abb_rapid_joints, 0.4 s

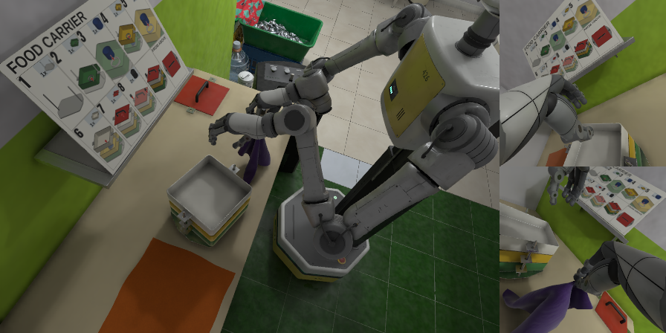R joints 29 22 -59 127 -11 -91 59, 537 -14 1047, 30 6 -95, 93 19 31, 0, tips 18 45 134, 27 56 136, 6 63 133, -11 54 131. L joints 31 29 -32 128 4 -91 46, 631 160 1139, 35 -2 -94, -93 6 -35, 49, tips 13 -18 134, 25 -84 135, 7 -83 135, -12 -84 131. Torso joints 862. Base. Camera 616 692 1817, -7 -55 -83, -99 -7 14
T_ROB_R: MoveAbsJ [29.2,22.2,-58.6,127.3,-10.5,-91.3,59.0], vmax, fine, tool0;
T_ROB_R: g_MoveTo 0.0;
T_ROB_R: Set_thumb [17.7,45.3,134.1];
T_ROB_R: Set_index [26.8,56.3,136.4];
T_ROB_R: Set_middle [6.1,63.4,133.5];
T_ROB_R: Set_ring [-11.4,54.1,131.2];
T_ROB_L: MoveAbsJ [30.7,28.9,-32.0,128.1,3.9,-90.8,46.1], vmax, fine, tool0;
T_ROB_L: g_MoveTo 49.1;
T_ROB_L: Set_thumb [13.3,-18.2,133.7];
T_ROB_L: Set_index [25.0,-83.5,135.5];
T_ROB_L: Set_middle [6.8,-83.5,135.3];
T_ROB_L: Set_ring [-11.6,-83.6,131.0];
Set_torso [862.1];
Set_base [0.0,0.0,0.0];

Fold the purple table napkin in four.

T_ROB_R: MoveAbsJ [23.7,30.3,-55.5,124.2,-6.4,-79.9,58.9], vmax, fine, tool0;
T_ROB_R: Set_thumb [19.7,62.2,127.0];
T_ROB_R: Set_index [22.0,41.6,130.7];
T_ROB_R: Set_ring [-11.4,53.2,131.2];
T_ROB_L: MoveAbsJ [30.7,25.0,-36.1,127.0,0.1,-95.6,48.9], vmax, fine, tool0;
T_ROB_L: g_MoveTo 49.0;
T_ROB_L: Set_thumb [13.1,-18.0,133.7];
T_ROB_L: Set_index [25.0,-83.6,135.5];
T_ROB_L: Set_middle [6.8,-83.6,135.3];
T_ROB_L: Set_ring [-11.5,-83.7,131.0];
Set_base [0.1,0.1,0.0];
